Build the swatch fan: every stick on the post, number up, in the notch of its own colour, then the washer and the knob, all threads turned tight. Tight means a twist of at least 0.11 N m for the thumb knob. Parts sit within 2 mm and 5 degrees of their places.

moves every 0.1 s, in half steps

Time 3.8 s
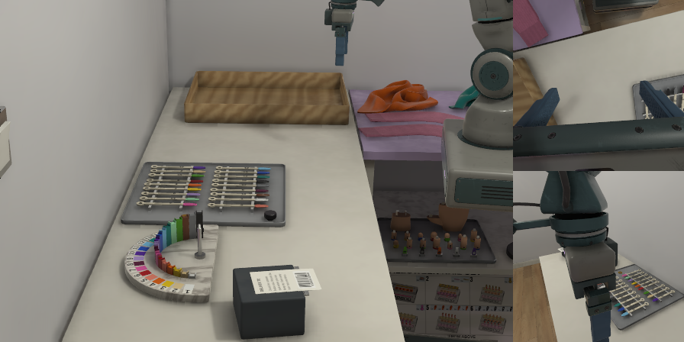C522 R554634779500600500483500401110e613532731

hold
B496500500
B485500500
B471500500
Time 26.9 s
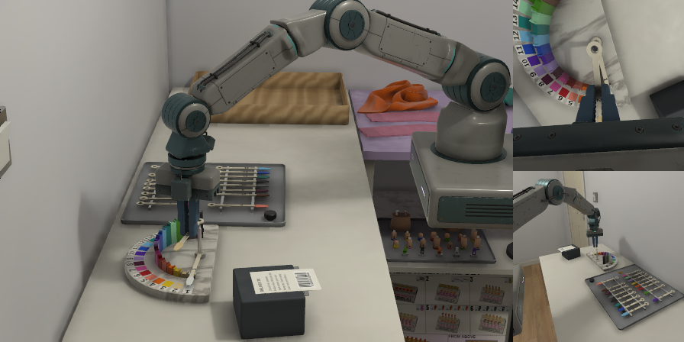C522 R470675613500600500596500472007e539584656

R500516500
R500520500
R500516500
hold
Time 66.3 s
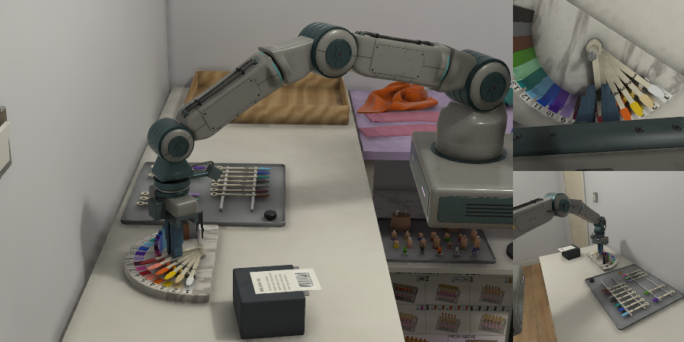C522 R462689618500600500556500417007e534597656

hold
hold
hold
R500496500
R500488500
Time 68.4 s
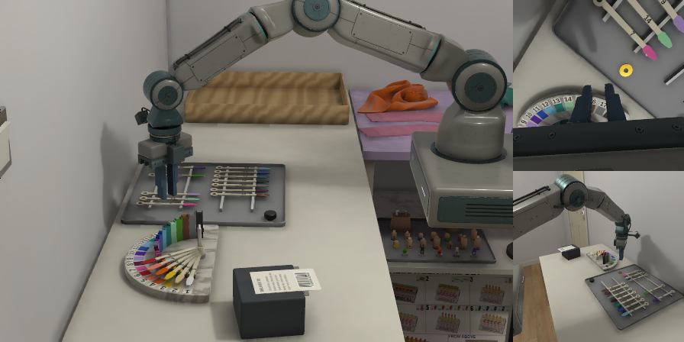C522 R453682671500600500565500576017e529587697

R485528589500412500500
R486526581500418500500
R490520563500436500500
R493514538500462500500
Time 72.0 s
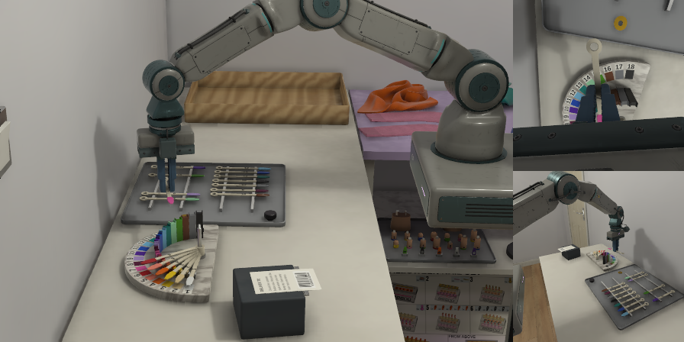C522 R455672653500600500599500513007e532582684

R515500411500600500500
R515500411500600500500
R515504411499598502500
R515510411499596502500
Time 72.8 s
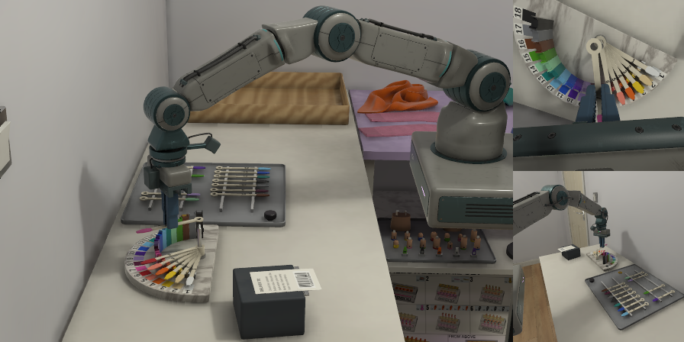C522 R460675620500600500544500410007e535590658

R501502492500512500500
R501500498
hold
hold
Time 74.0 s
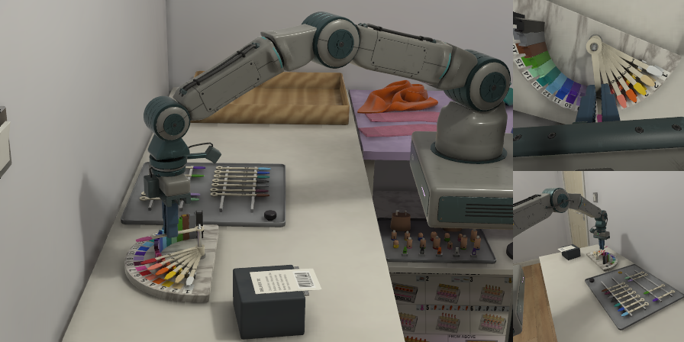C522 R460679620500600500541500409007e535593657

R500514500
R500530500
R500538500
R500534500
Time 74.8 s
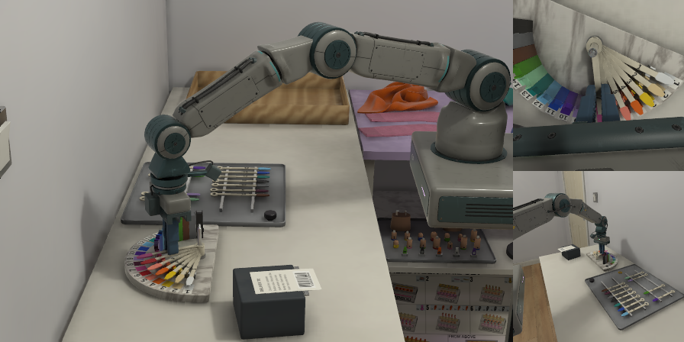C522 R460688620500600500541500409007e534598656

hold
hold
R500500500500500500510
R500500500500500500509
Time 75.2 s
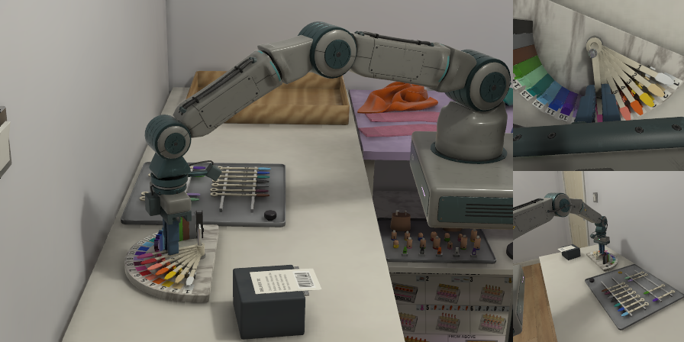C522 R460688620500600500541500409017e534597656

hold
hold
R500496500
R500488500
R500468500
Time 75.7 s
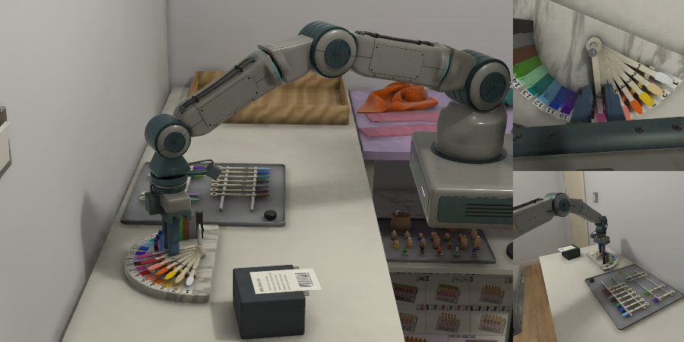C522 R460687620500600500541500409016e534597656

R500444500
R502432505500496500500
R505438515500490500500
R510456539500470500500
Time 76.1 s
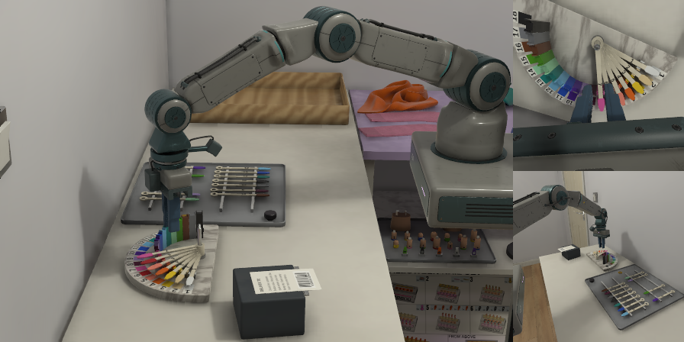C522 R461675621500600500544500410016e536589658

R519478570501440498500
R526492599501418498500
R531500614500406500500
R534506618500400500500
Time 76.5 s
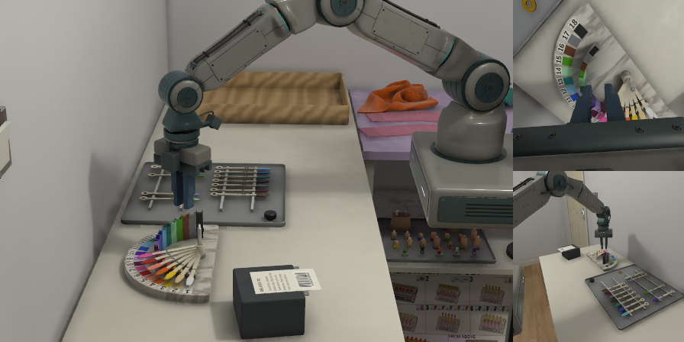C522 R466672640500600500585500447016e538574672

R535514620501398498500
R535522620501398498500
R535528620500398500500
R533530619500396500500
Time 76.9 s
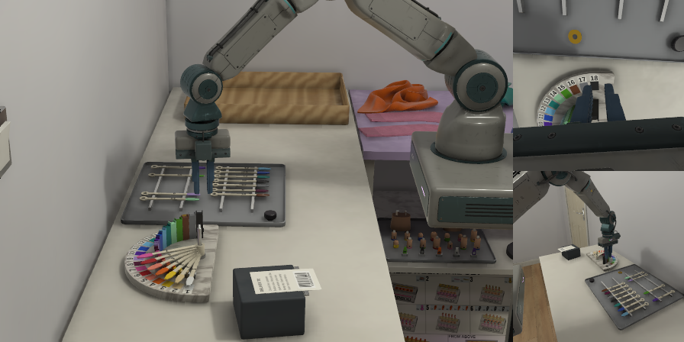C522 R474677666500600500598500521016e540567693

R533530619501396498500
R535530620501398498500
R535530620500398500500
R533528615500402500500
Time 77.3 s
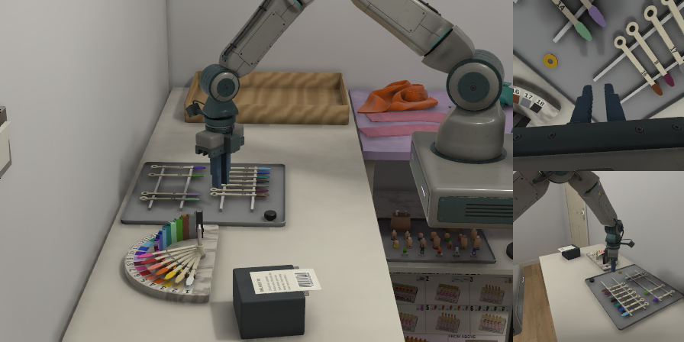C522 R482683692500600500555500583016e544566715

R530526605500410500500
R523522581500430500500
R515514549500456500500
R506506522500480500500
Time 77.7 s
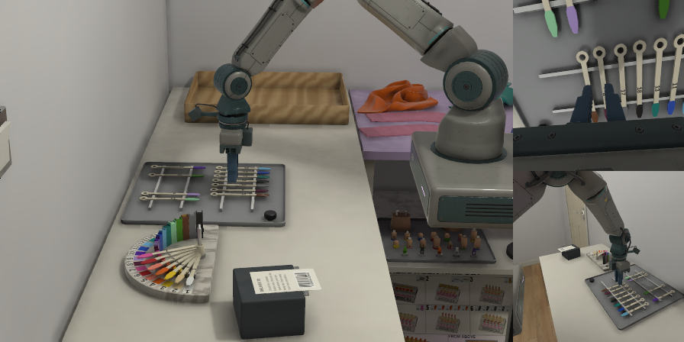C522 R487688710500600500506500600016e548569731

R501502507500494500500
hold
hold
hold
R500504500
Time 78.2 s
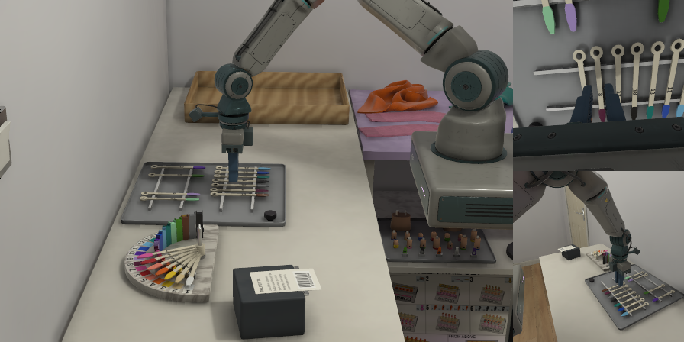C522 R487688711500600500503500600016e548569732

R499512502
R499526502
R499536502
R500530500
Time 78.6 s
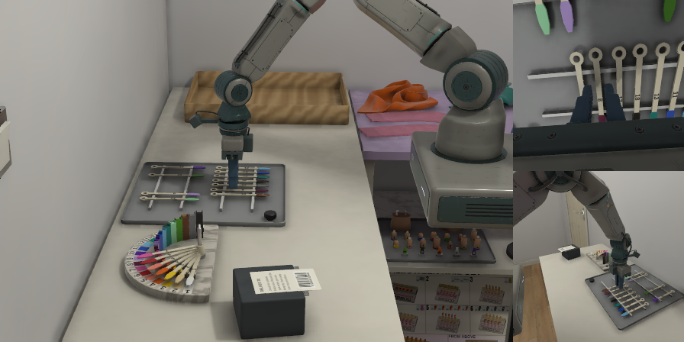C522 R487693711500600500503500600016e546572732

R500518500
hold
hold
R500500500500500500484
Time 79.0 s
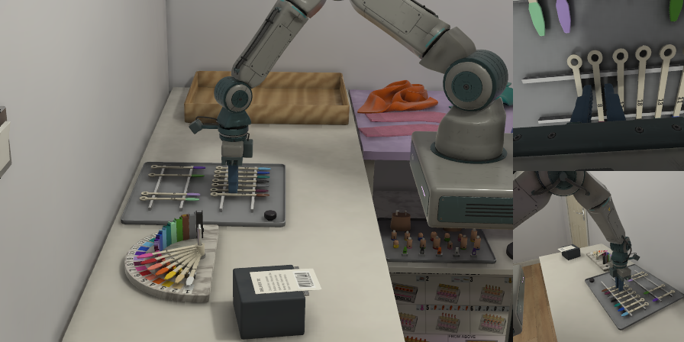C522 R487695711500600500503500600016e545574732

hold
hold
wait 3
R500492500
R501482498
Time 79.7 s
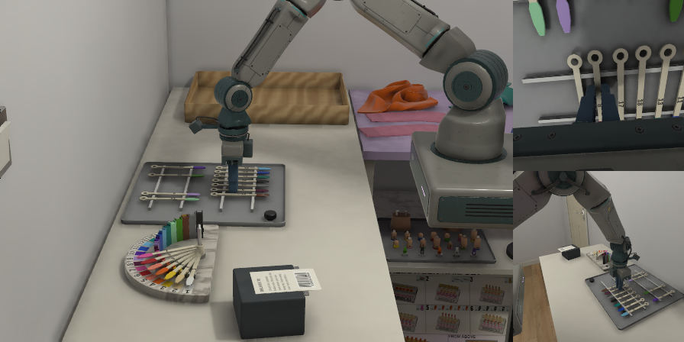C522 R487695711500600500503500600007e545573732

R499456491500508500500
R494432478500520500500
R484416448500548500500
R478416417501576498500
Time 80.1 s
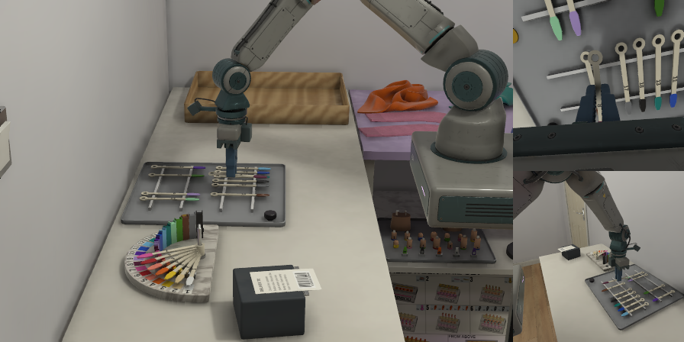C522 R485682705499600500522500598007e549565727

R473436396501596498500
R471460387500604500500
R469482386500608500500
R470494384500608500500
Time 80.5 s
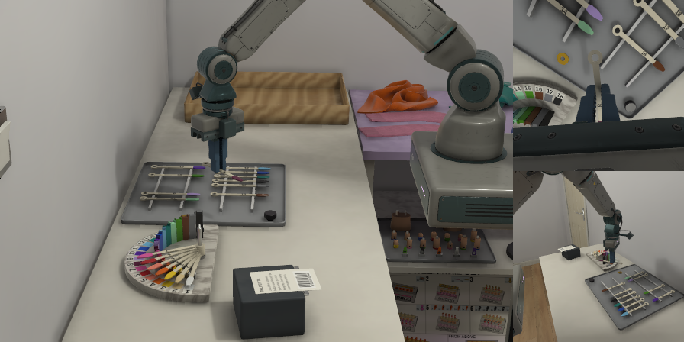C522 R479672682500600500583500556007e546561706

R470500384500608500500
R470500384499608502500
R470500384499610502500
R469500386500610500500
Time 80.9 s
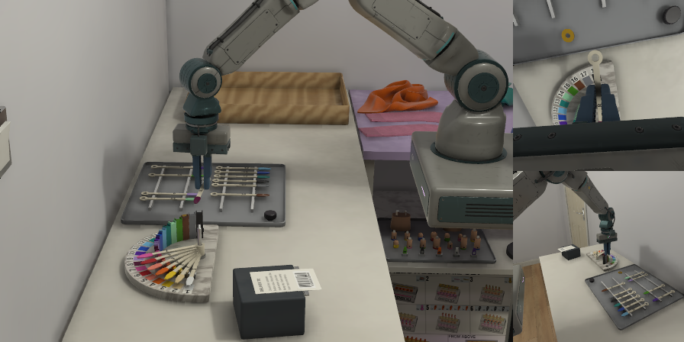C522 R472672657500600500598500478007e541566685

R469504386500608500500
R469508386499606502500
R472514394499600502500
R476516406500590500500
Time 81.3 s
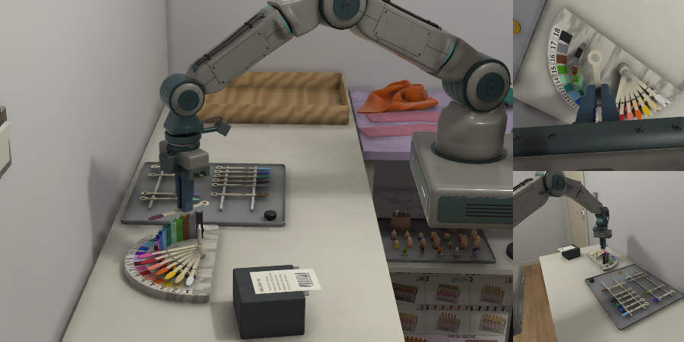C522 R465673632500600500553500415007e538578665

R483514437500562500500
R492508467499532502500
R497502490499514502500
R499500497
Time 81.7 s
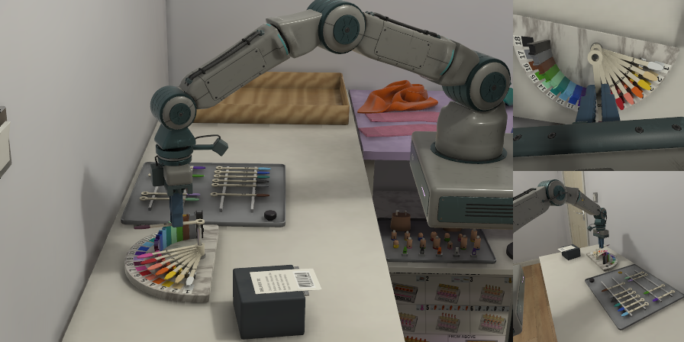C522 R463675623500600500524500403007e537586658

hold
hold
R499508502
R499516502
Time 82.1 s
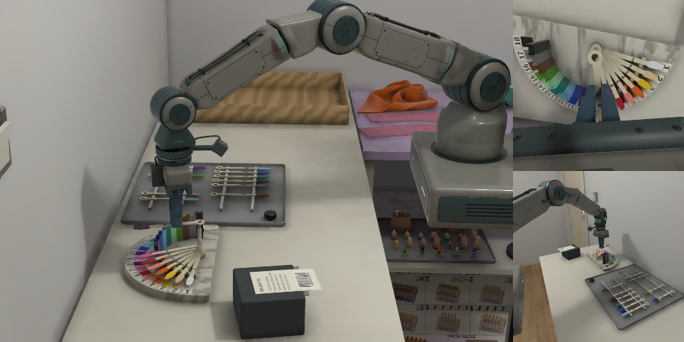C522 R463676623500600500524500403007e537586658

R499520502
R500516500
R500508500
hold
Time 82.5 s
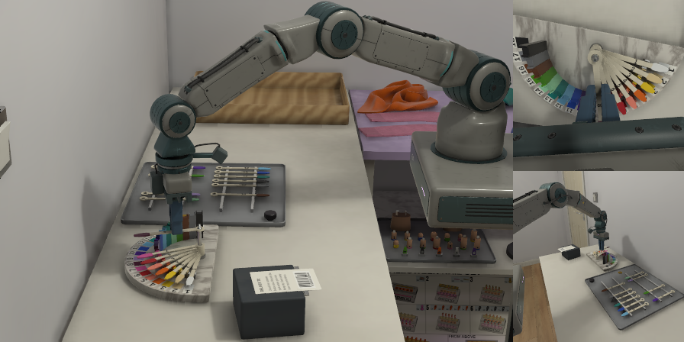C522 R462679623500600500524500403007e537588657

hold
R500512500
R500528500
R500534500
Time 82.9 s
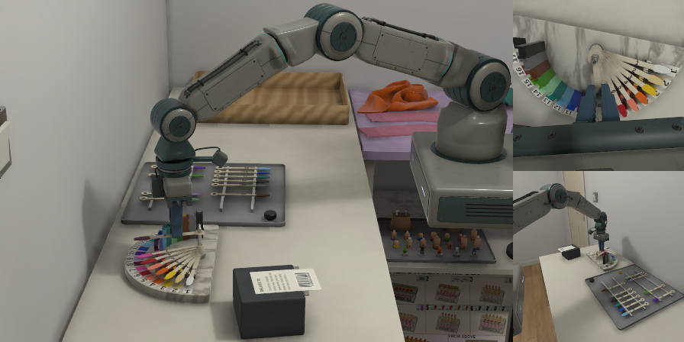C522 R462682623500600500524500403007e536589657

R500530500
R500522500
R500514500
hold
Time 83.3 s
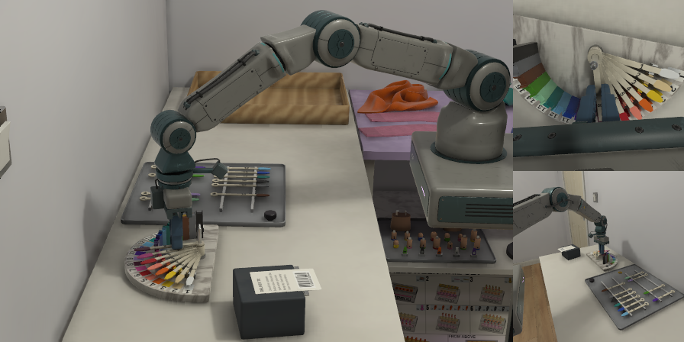C522 R462687623500600500524500403007e535592657

R500502500
hold
hold
hold
R501500503500502500510
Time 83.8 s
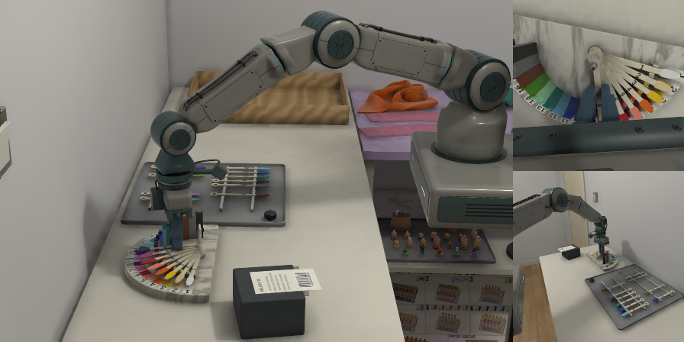C522 R462687623500600500524500403007e535592657

hold
R500500500
hold
R500496500
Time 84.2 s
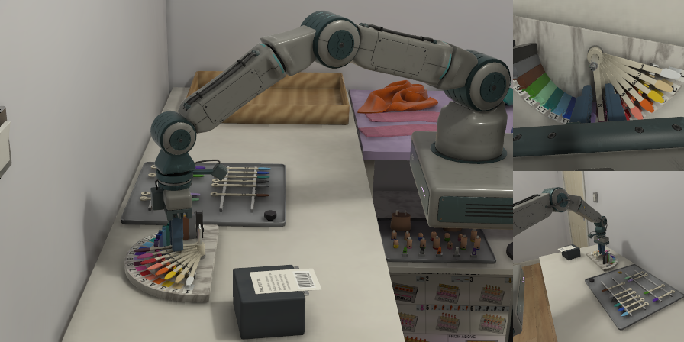C522 R462687623500600500523500403017e535592657

R500488500
R500472500
R500448500
R499434508500492500500
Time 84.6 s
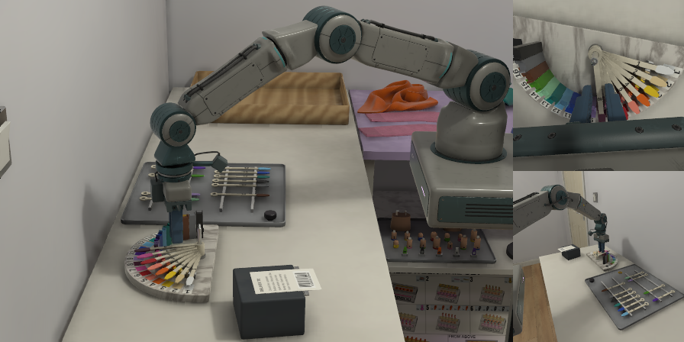C522 R462681623500600500523500403017e536589657

R498440521500478500500
R493458543501458498500
R488478571501430498500
R484494593500410500500
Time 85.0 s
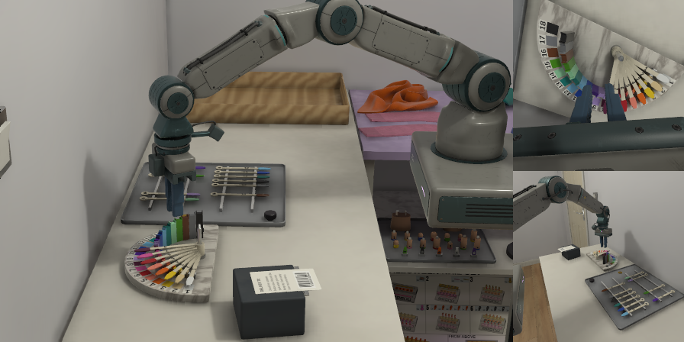C522 R461672632500600500553500415017e536582664

R484500602500400500500
R484508604501396498500
R484514604501394498500
R483522605500394500500
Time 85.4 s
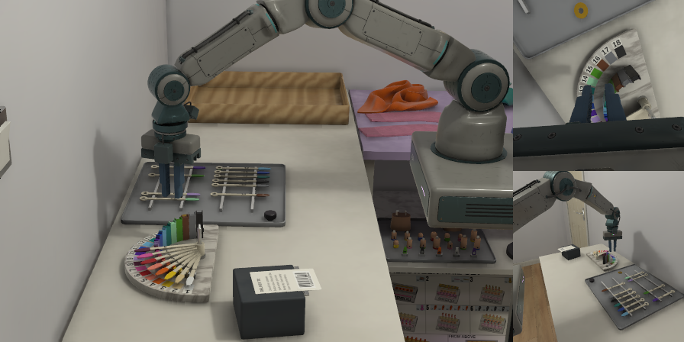C522 R458673654500600500597500476017e533579681

R484528604500394500500
R484530604500394500500
R484532604501394498500
R483530605500396500500
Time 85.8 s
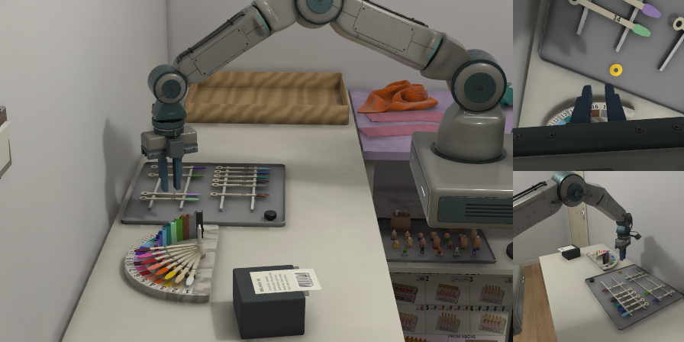C522 R454680677500600500585500553017e531584699

R484530604500396500500
R484528602500398500500
R486528593500404500500
R489522575500424500500
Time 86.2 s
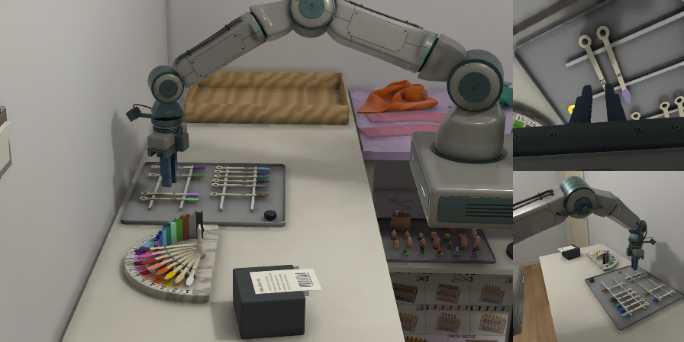C522 R451686699500600500526500597017e530592715

R493514545500454500500
R496506520500478500500
R500502506500492500500
hold
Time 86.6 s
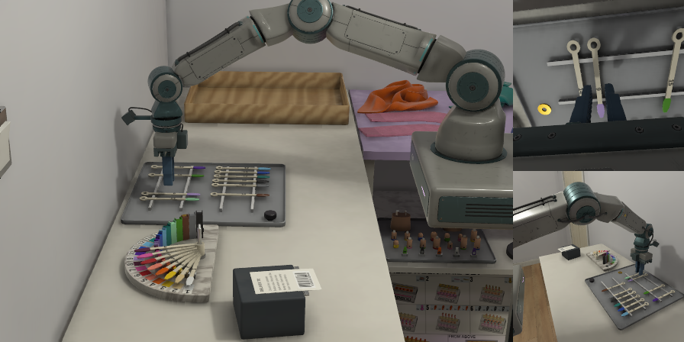C522 R450688705501600500504500600017e530595719

hold
hold
hold
R500506500
R501514498
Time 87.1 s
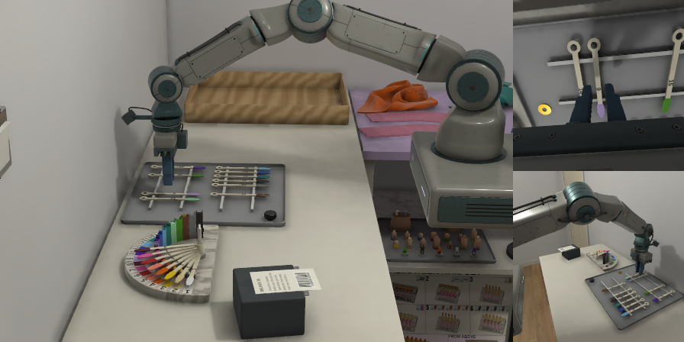C522 R450688705500600500504500600017e530595719

R501526498
R500534500
R500530500
R500520500
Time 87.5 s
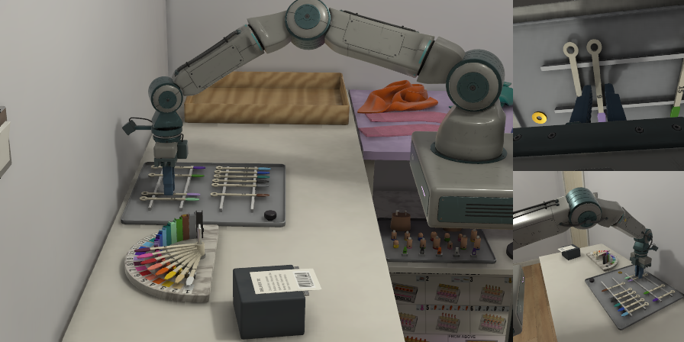C522 R450695705501600500504500600017e529599718

hold
hold
R500500500500498500483
hold
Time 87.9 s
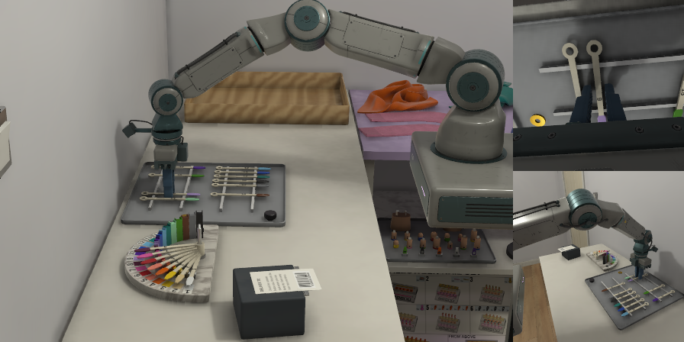C522 R450695705500600500503500600016e528599718

hold
hold
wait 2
R500492500
R501480498500504500500
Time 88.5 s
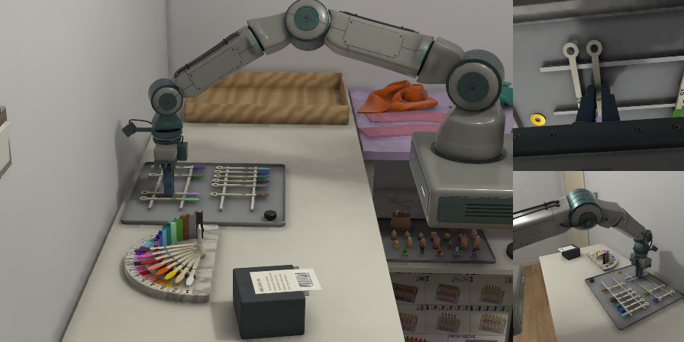C522 R450694705500600500503500600007e528599718

R503456488500514500500
R504432474500530500500
R506416448500556500500
R510416428500578500500
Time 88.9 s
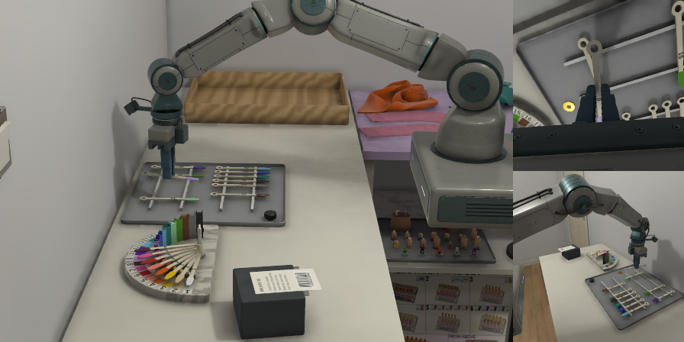C522 R451679697500600500534500594007e531589715

R511434414500590500500
R512458412500596500500
R510480411500598500500
R511494409500598500500
